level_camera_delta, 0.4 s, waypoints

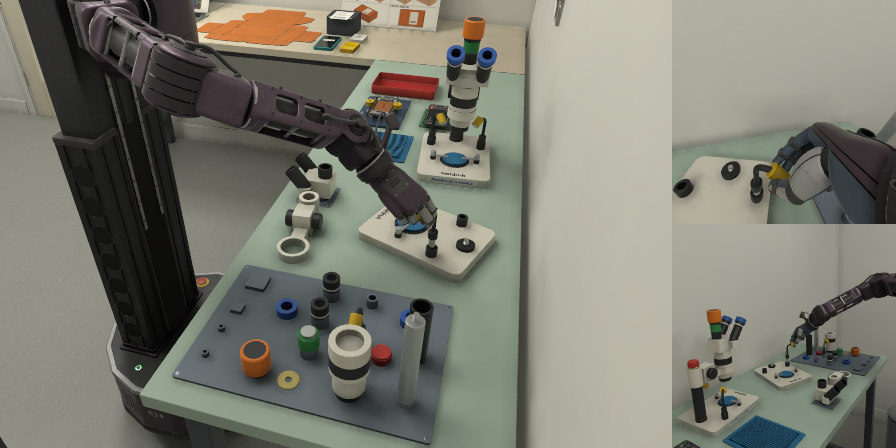R 153 527 757, 42 85 33, 56 4 -83, 13, tips 11 24 104, 20 50 106, 5 51 105, -9 36 47, -18 35 43. Base. Camera 651, 0 59 81, 100 0 0

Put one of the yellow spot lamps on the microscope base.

R500506499498500499487t502519494i498489496m500491496r501499500l500500500 B500500500
